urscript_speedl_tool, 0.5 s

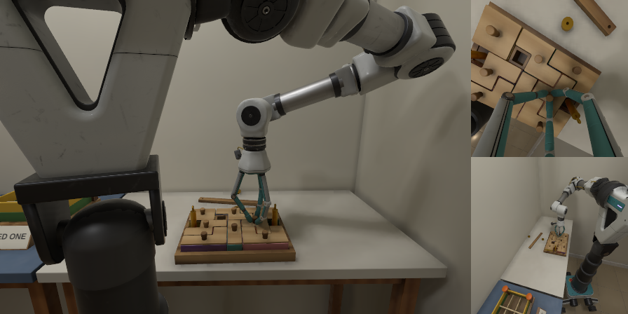R 49 323 591, 1 100 4, 100 -1 3, 9, tips 0 -10 199, 8 5 199, -11 6 199. Base. Camera 382, 0 24 97, 100 1 0

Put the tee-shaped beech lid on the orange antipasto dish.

speedl(in_tool([0.000, 0.000, -0.002, 0.00, 0.00, 0.00]), a=5)
rq_move(232)
set_thumb([0.000, -0.026, 0.007])
set_index([0.036, 0.020, 0.013])
set_middle([-0.036, 0.018, 0.011])
set_base([0.000, 0.000, 0.000])
